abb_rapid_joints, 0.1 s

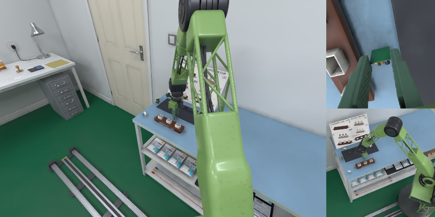R joints 2 40 115 0 26 -47, 775 -25 839, 0 0 -100, 70 -71 0, 27. Torso joints 593. Head -9 39. Camera 25 181 1525, 77 -12 -63, -16 -99 0
MoveAbsJ [2.0,39.5,114.9,0.0,25.7,-46.7], vmax, fine, tool0;
g_MoveTo 27.3;
Set_torso [592.8];
Set_head [-9.2,38.9];

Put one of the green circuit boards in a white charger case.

MoveAbsJ [2.1,37.8,115.1,0.0,27.1,-38.7], vmax, fine, tool0;
g_MoveTo 21.4;
